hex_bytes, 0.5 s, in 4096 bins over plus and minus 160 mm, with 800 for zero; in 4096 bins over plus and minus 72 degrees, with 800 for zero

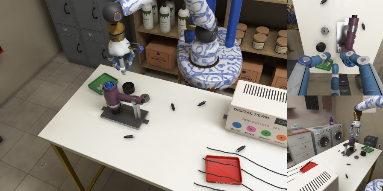R -144 698 852, 1 100 1, -80 1 -59, 27, tips 0 -21 146, 19 11 146, -19 11 146. Base. Camera 935, -6 71 70, 100 9 0

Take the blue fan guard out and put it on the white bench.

78FB38852800800800DEE8008078087F47FC80480C7FC804800800800
